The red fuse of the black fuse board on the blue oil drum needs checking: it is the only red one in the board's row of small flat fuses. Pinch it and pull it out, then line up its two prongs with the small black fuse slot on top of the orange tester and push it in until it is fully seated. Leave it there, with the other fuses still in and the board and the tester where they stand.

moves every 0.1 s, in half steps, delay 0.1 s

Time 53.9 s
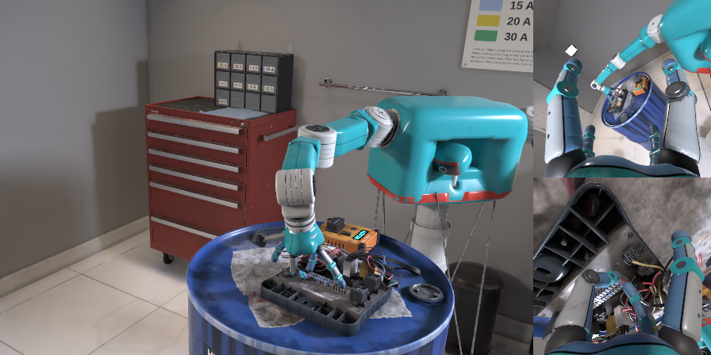C518 R525624472517596523557472577008t500489621i581500619m500510620r418500618e530570531 L677550522402509515514496599126t500573623i573500623m500427623r427500623e749595564

hold
R496500499499498501500
R494498497497496503500i502500499m500499501r501500500
R496498496497494503500t500497501i509500495m500503502r494500496
R497498497499494501500t500495502i511500493m500506503r492500495
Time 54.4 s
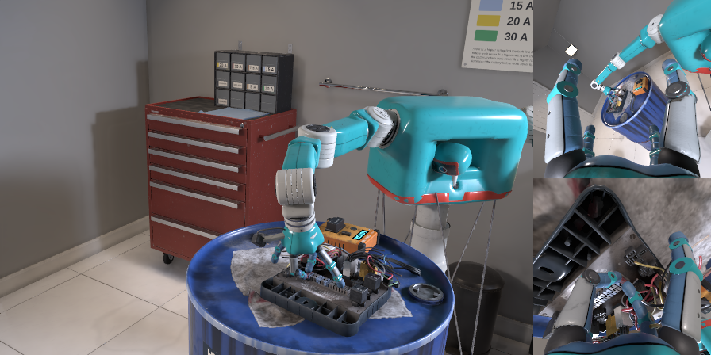C518 R524623472516596522555473579006t500490621i580500619m500510620r418500619e530570531 L677550522402509515514496599126t500573623i573500623m500427623r427500623e749595564

Rt500494502i511500492m500506503r486500490
Ri510500492m500506503
Ri507500495m500507503r494500495
Rm500507503r497500498
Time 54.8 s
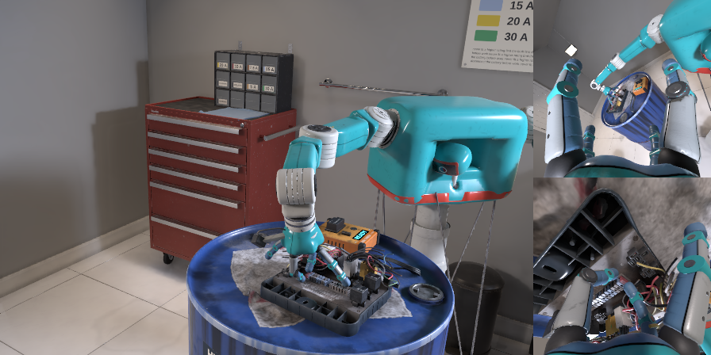C518 R524623471515596522554473580016t500484623i594500610m500513622r405500610e531570531 L676550522402509515514496599126t500573623i573500623m500427623r427500623e749595564

Rm500507503
Rm500507503
Rr504500503
Rr511500509
Rr514500510
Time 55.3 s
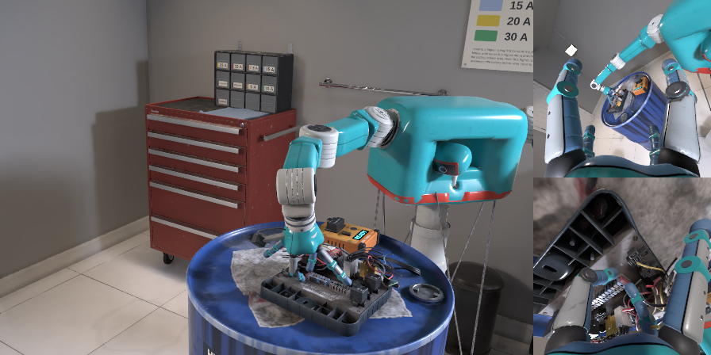C518 R524623471515596522554473580019t500483623i596500609m500516623r404500609e531570531 L676550522402509515514496599126t500573623i573500623m500427623r427500623e749595564

Rr513500508
Rr508500504
Rr507500503
Rr508500503
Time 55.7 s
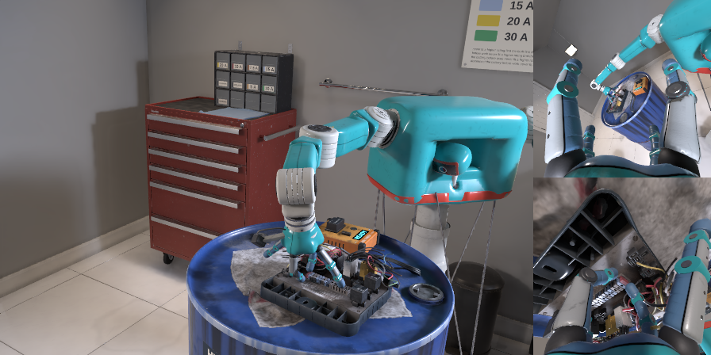C518 R524623471515596522554473580019t500483623i596500609m500516623r418500619e531570531 L676550522402509515514496599126t500573623i573500623m500427623r427500623e749595564

Rr509500503
Rr511500504
Rr513500504
Rr515500504
Rr516500504
Rr518500504
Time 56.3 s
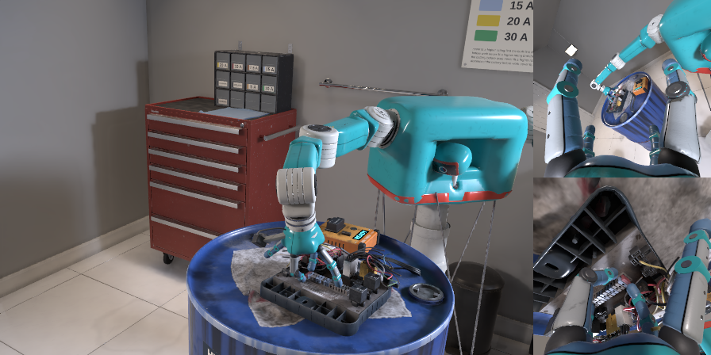C518 R524623471515596522554473580022t500483623i596500609m500519624r427500622e531570531 L677550522402509515514496599126t500573623i573500623m500427623r427500623e749595564

Rr519500504
Rr521500504
Rr522500504
R494502506501500504500r521500503
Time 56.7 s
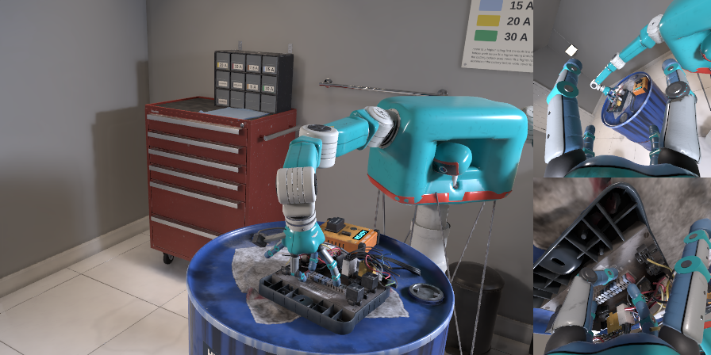C518 R525623471516596521553474580023t500483623i596500609m500520625r433500623e531570531 L677550522402509515514496599126t500573623i573500623m500427623r427500623e749595564

Rr520500503
Rr518500502
Rr516500501
Rr513500501
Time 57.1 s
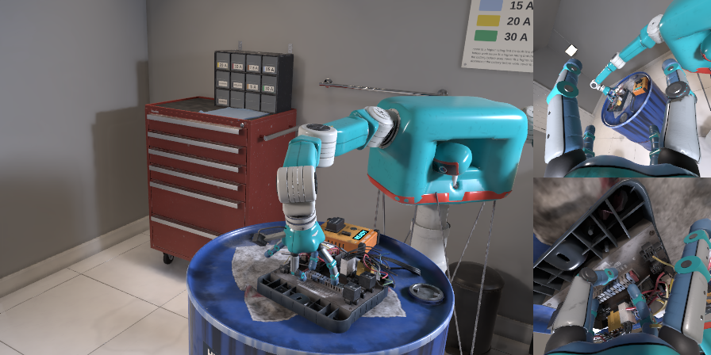C518 R525623471516597521553474581024t500483623i596500609m500520625r438500624e530570531 L677550522402509515514496599126t500573623i573500623m500427623r427500623e749595564

Rr510500501
Rr506500501
R496504504503500503500r504500501
R496502504503500500500r502500501
R494502503r500500501
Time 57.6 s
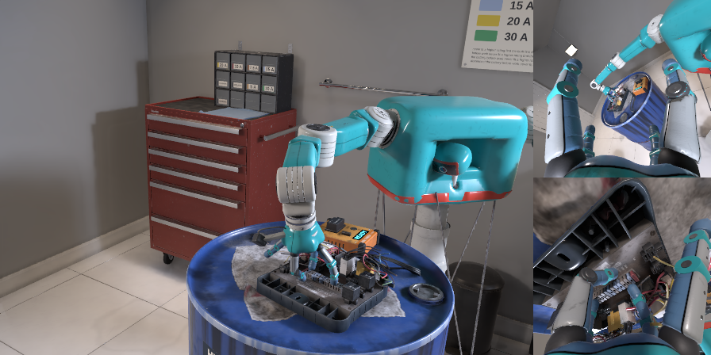C518 R524623471516597521553474580024t500483623i596500609m500520625r438500623e530570531 L677550522402509515514496599126t500573623i573500623m500427623r427500623e749595564

R494500506503500500500r499500501
R494500506r499500501
R496502504504500504500
R500502503504500507500r502500500
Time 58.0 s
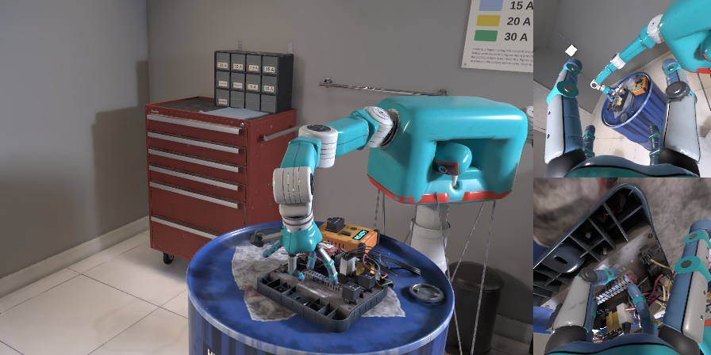C518 R523623472517596522553472580024t500483623i596500609m500521625r434500623e531570531 L676550522402509515514496599126t500573623i573500623m500427623r427500623e749595564

R501504501504498507500r506500500
Rr507500500
R500506503504498504500r509500501
Rr511500502
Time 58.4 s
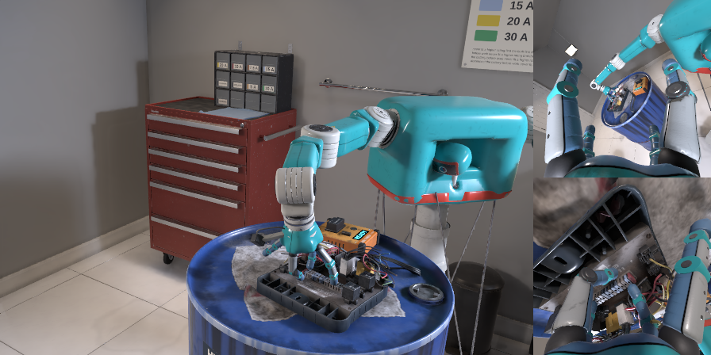C518 R523623472515596523553472580024t500483623i596500609m500521625r433500622e532570530 L677550522402509515514496599126t500573623i573500623m500427623r427500623e749595564

Rr513500503
Rr514500504
Rr512500505
Rr510500505
Rr512500504
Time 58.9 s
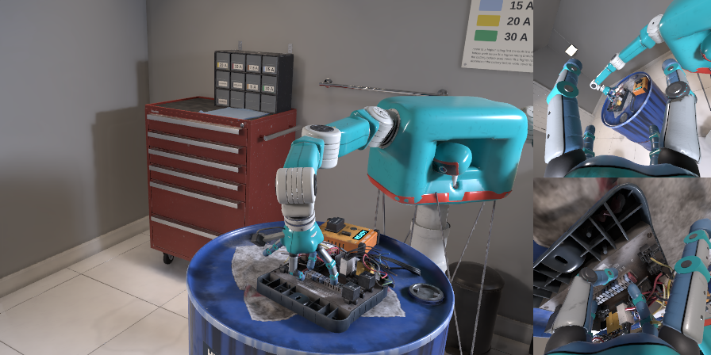C518 R524623472515596524553472580024t500483623i596500609m500521625r434500623e532570530 L677550522402509515514496599126t500573623i573500623m500427623r427500623e749595564

Rr513500503
Rr514500502
Rr512500501
Rr510500501
Rr509500500
Rr510500501
Rr503500502
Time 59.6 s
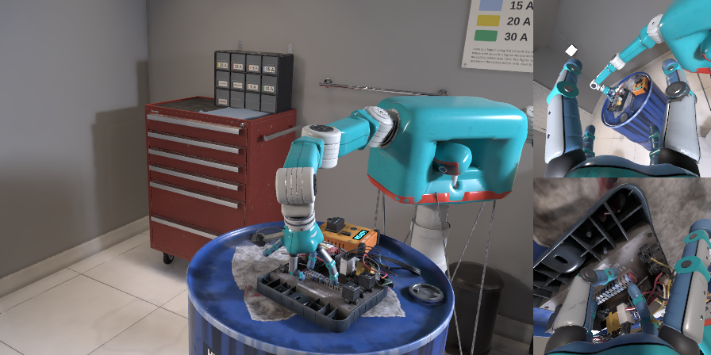C518 R524623472515596523553472580024t500483623i596500609m500521625r435500622e532570530 L677550522402509515514496599126t500573623i573500623m500427623r427500623e749595564

Rr499500502
Rr502500503
Rr502500503
Rr500500502
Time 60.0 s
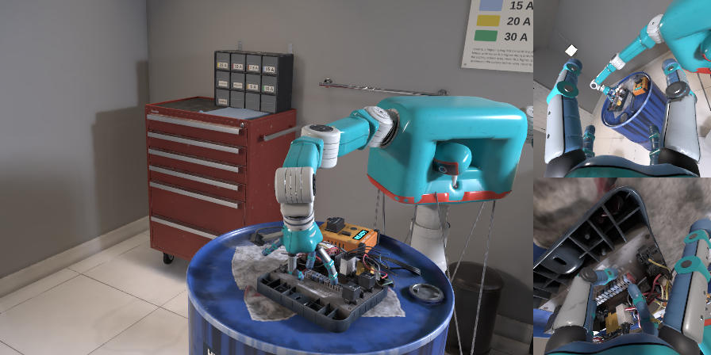C518 R523623472515596524553472580024t500483623i596500609m500521625r432500623e532570530 L676550522402509515514496599126t500573623i573500623m500427623r427500623e749595564

Rr497500500
Rr491500497
Rr485500494
Rr481500491
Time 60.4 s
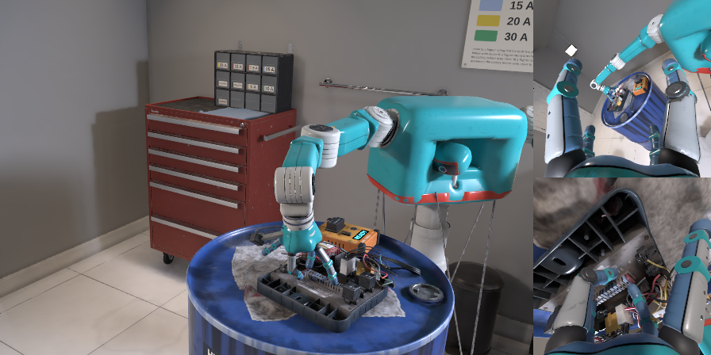C518 R523622472515596524553472580024t500483623i596500609m500521625r431500624e532570530 L676550522402509515514496599126t500573623i573500623m500427623r427500623e749595564

Rr480500489
Rr486500491
Rr493500494
Rr505500503
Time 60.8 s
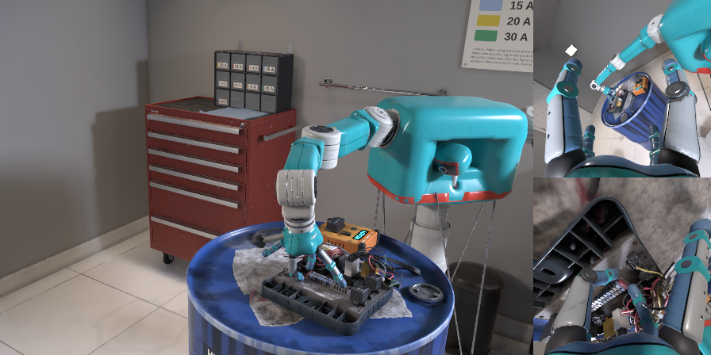C518 R523624472513596525553472580023t500484623i596500609m500521625r412500614e532570530 L677550522402509515514496599126t500573623i573500623m500427623r427500623e749595564

Rr511500506
Rr511500506
Rr513500507
Rr516500508
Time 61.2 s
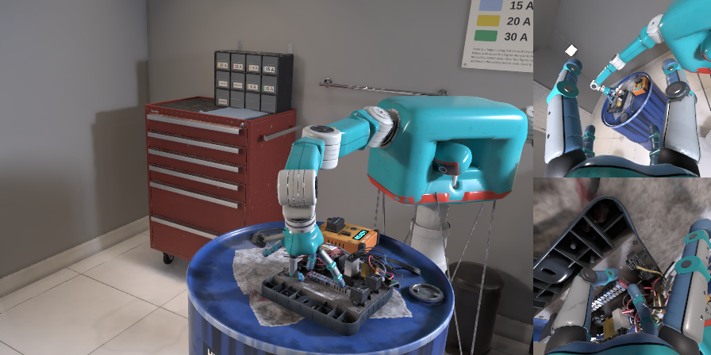C518 R523623472513596525553472580023t500484623i596500609m500521625r417500617e533570530 L677550522402509515514496599126t500573623i573500623m500427623r427500623e749595564

Rr517500508
hold
hold
hold
hold
